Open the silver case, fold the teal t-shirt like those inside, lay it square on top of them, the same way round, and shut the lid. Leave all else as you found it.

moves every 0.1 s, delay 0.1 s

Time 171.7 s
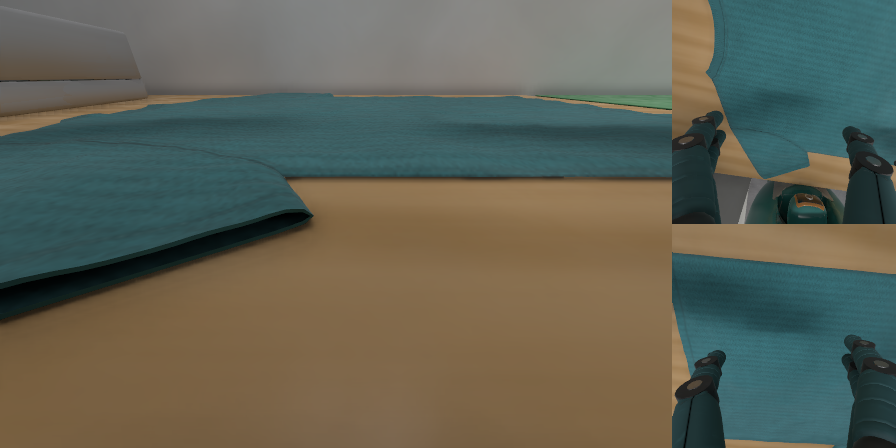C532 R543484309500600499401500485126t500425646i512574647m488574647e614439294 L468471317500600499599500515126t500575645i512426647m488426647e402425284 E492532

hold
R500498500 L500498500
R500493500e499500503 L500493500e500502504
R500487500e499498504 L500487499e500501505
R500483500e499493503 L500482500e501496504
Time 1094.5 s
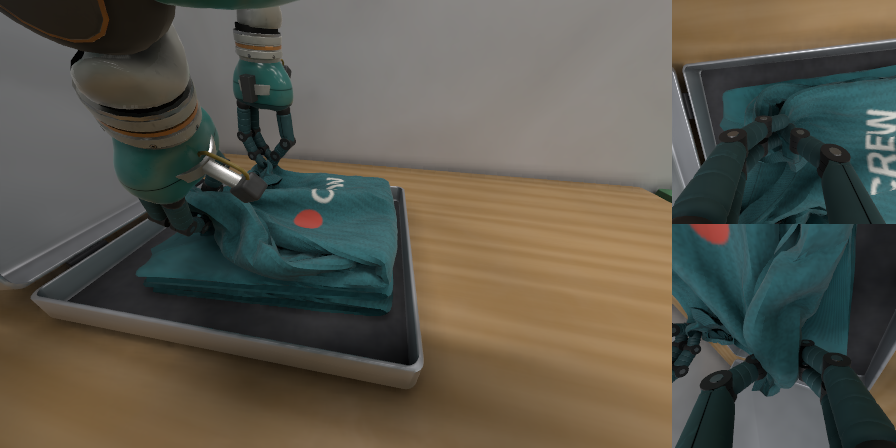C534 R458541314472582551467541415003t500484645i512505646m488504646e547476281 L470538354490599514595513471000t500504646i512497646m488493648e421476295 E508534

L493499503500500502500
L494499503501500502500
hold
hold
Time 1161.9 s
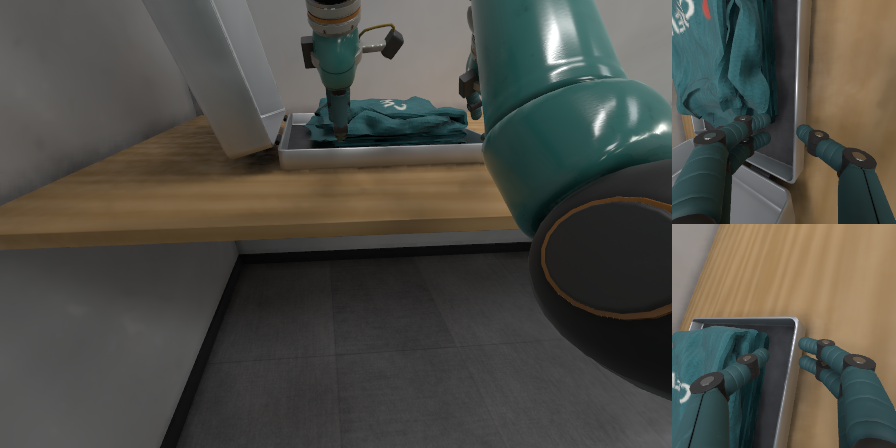C534 R565525368541570558533548419031t500475645i512524647m488524647e534521269 L500526359506584553506553415029t500523645i512477647m488477646e425469309 E508534

R497507502 L497507502
R498506502 L497506502
R499504501
hold
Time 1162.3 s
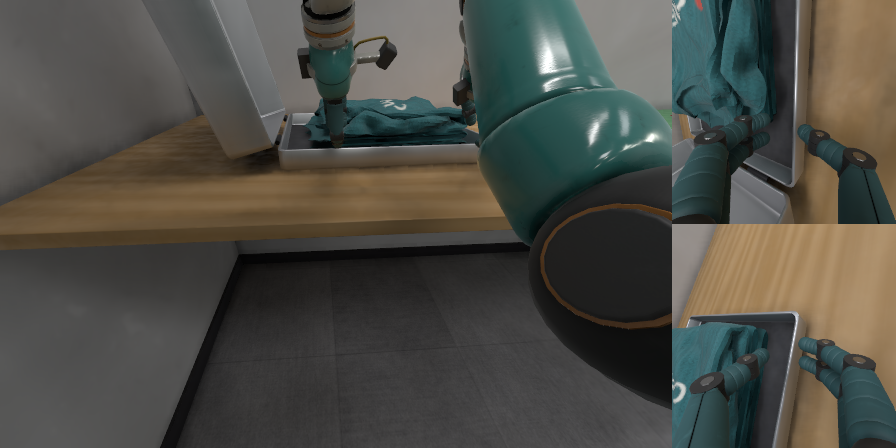C534 R564527368541570558533548419031t500475645i512524647m488524647e534522268 L499528360505584553506553415030t500524645i512477647m488477646e424470308 E508534

hold
L500501500
R500502500 L500502500
R500504500 L500504500
R500505500 L501505499
R500505500 L501506499500499500500
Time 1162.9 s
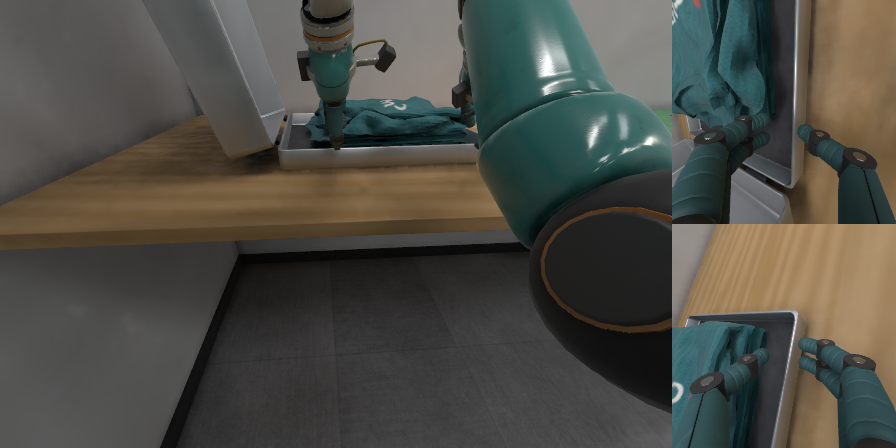C534 R564528368541570558533548419031t500475645i512524647m488524647e534522268 L499529360505584553506553415030t500524645i512477647m488477646e424471308 E508534

R500506500 L500506499
R500506500 L500506499
R500506500 L500506499
R500506500 L500506500
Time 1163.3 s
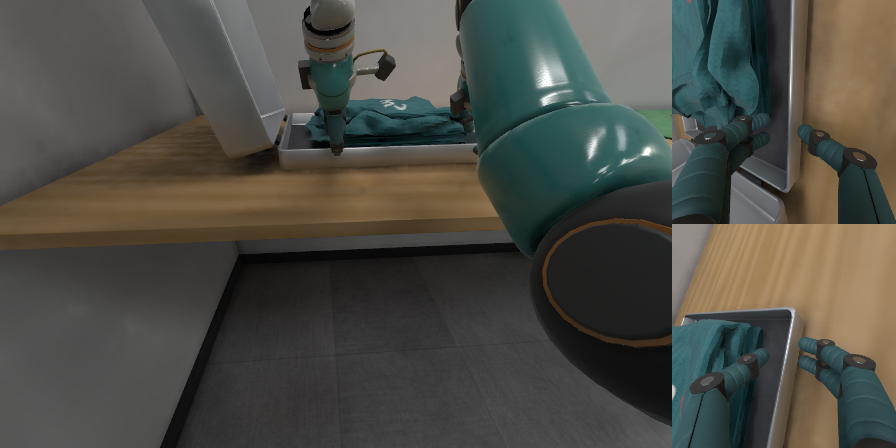C534 R564531368541570558533548419031t500475645i512524647m488524647e534523267 L500531359505584553507553415030t500524645i512477647m488477646e425472308 E508534

R500506500 L500506500
R500506500 L500506499
R500506500 L500506499
R500506499500499500500 L500506499
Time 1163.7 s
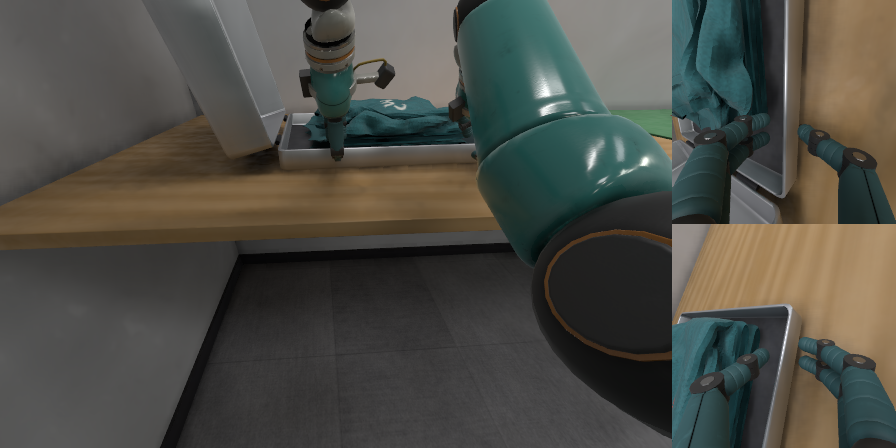C534 R564533368541570558533548419031t500475645i512524647m488524647e534524266 L500534359505584553507553415030t500524645i512477647m488477646e425474308 E508534

R500507499 L500506500
R500506500 L500506500
R500505501 L500506500
R500505500 L500505499
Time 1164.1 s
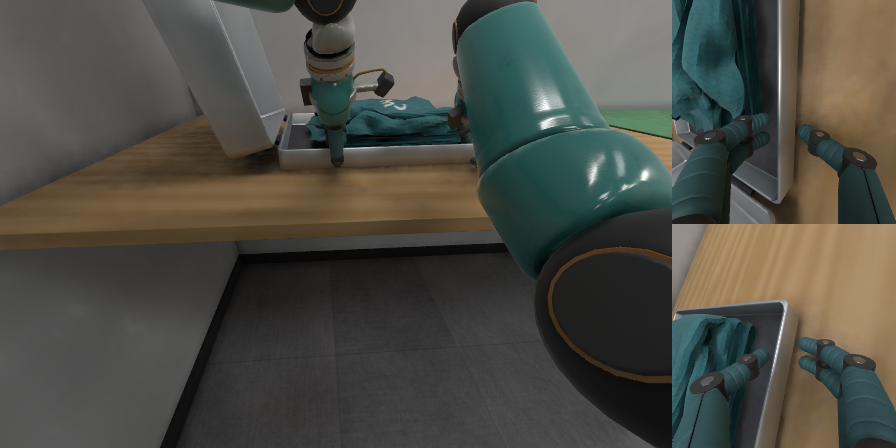C534 R564536368541570559534548419031t500475645i512524647m488524647e534524265 L500537359505584553507553415030t500524645i512477647m488477646e425475308 E508534

R500505500 L500504499
L500502500
hold
hold
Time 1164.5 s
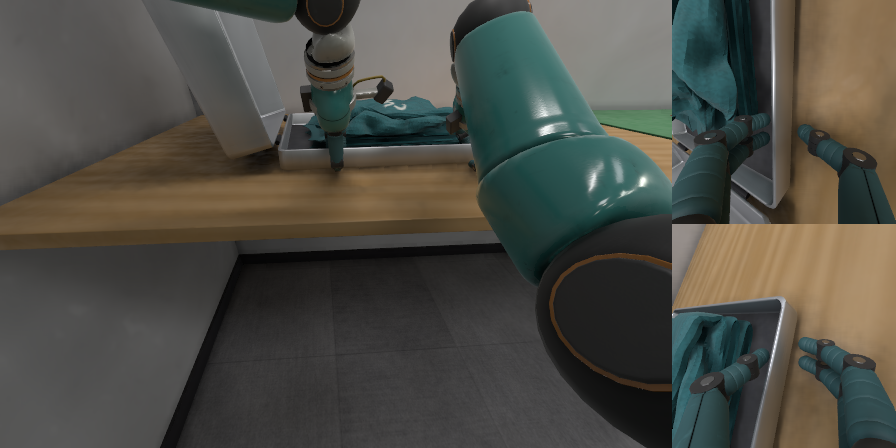C534 R564537368541570559534548419031t500475645i512524647m488523646e534525265 L500538359505584553507553415030t500524645i512477647m488477647e425476308 E508534

Rt500502500i500497500m500498500 Lt500498500i500503500m500502500
R500501500t500505500i500495500m500495500 L500501500t500495500i500506500m500505500
Ri500495500
Rt500505500i500495500m500495500 Lt500495500i500506500m500505500
Rt500499500i500495500m500495500 Lt500495500i500506500m500505500
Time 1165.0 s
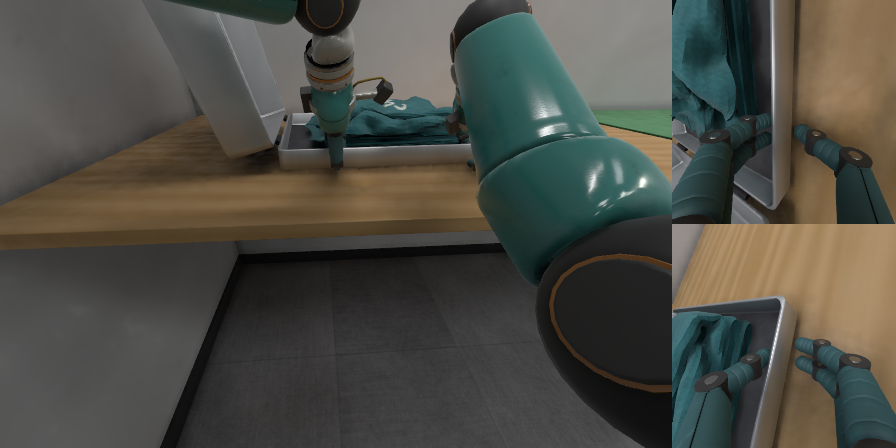C534 R564537368541570559534548419021t500480646i512518647m488518646e534525265 L499538359505584553507553415019t500518645i512482647m488482647e425476308 E508534

Rt500499500i500495500m500495500 Lt500495500i500501499m500505500
Ri500495500m500495500 Lt500495500m500505500
Ri500495500m500495500 Lt500495500i500500499m500505500
Ri500495500m500495500 Lt500495500m500500499
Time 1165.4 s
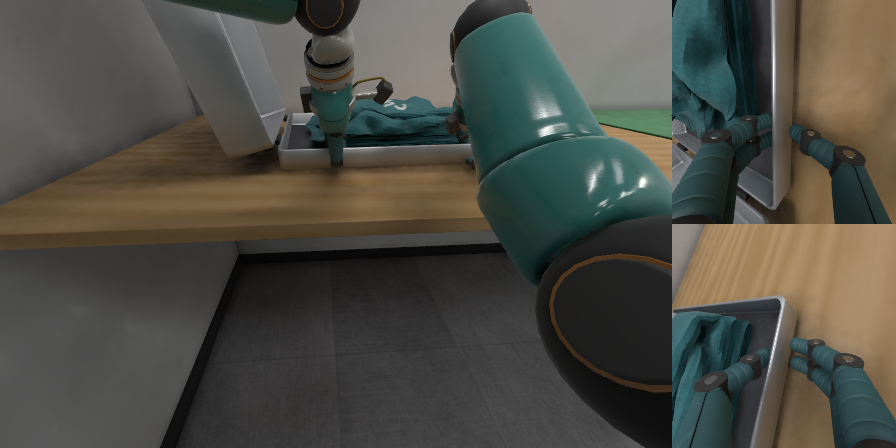C534 R564537368541570559534548419017t500478646i512512647m488512647e534525265 L499538359505584553507553415011t500512645i512482647m488486647e425476308 E508534

Ri500495500m500495500 Lt500495500m500499499
Ri500495500m500495500 Lt500495500
Ri500494500m500495500 Lt500495500
Rm500495500 Lt500495497i500505498m500505498
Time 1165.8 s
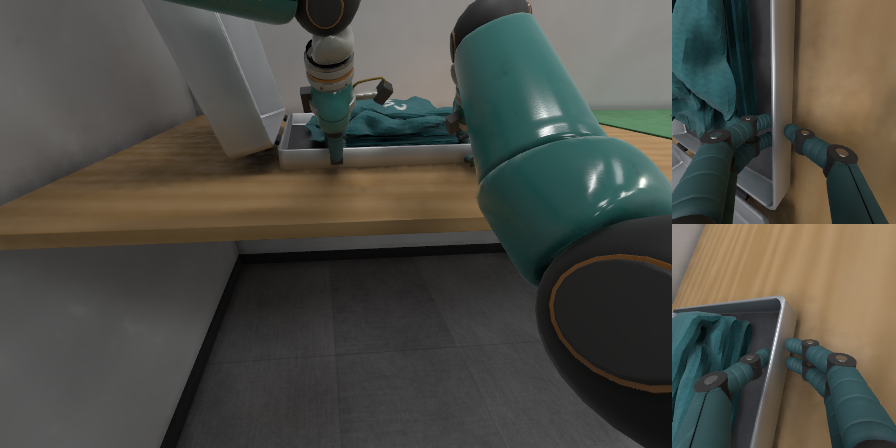C534 R564537368541570559534548419011t500478646i512506647m488507647e534525265 L499538359505585553507553415007t500507646i512482647m488484646e425476308 E508534

Rt500507498i500495498m500496498 Lt500485491i500515495m500515495
Rt500519493i500488494m500488494 Lt500476484i500523490m500523490
Rt500529487i500481489m500481489 Lt500476484i500525489m500524489
Rt500530485i500480488m500479488
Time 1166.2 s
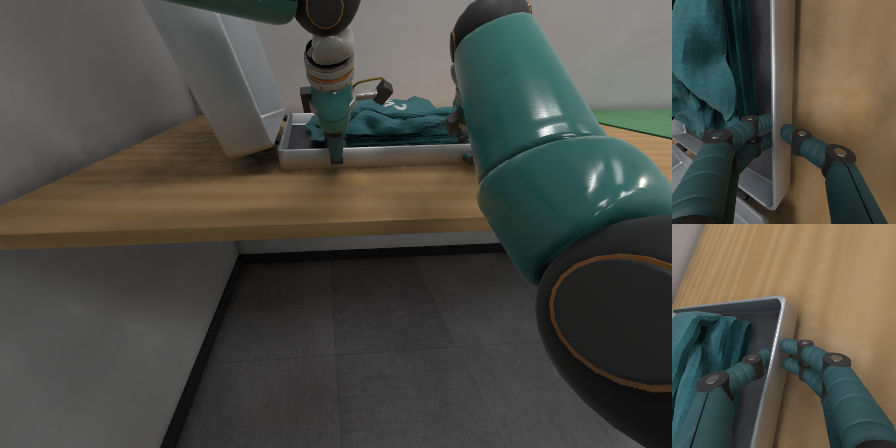C534 R564537368541570558534548419005t500482645i512504646m488505646e534525265 L499538359505585553507553415001t500504643i512485646m488487646e425476308 E508534

Rt500529484i500479487m500478487 Li500524489m500523489
hold
hold
Ri500479488
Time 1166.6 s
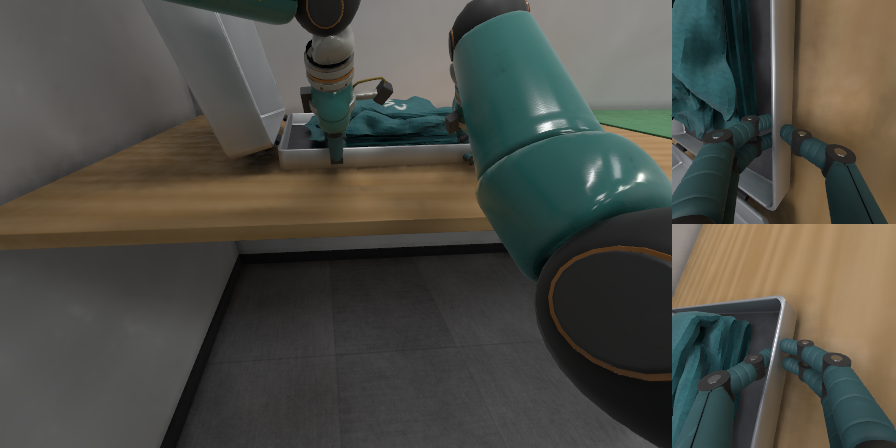C534 R564537368541571557534547418004t500483645i512503646m488505646e534524265 L500538359505585553507553415001t500504643i512485646m488487646e425476308 E508534

hold
hold
hold
hold
hold
hold
Lt500478486i500524488
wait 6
L501500499
R502500501502499501500 L502500500500499501500
R503500503502498501500 L504499500
R504500505502497500500 L505500500501499500500
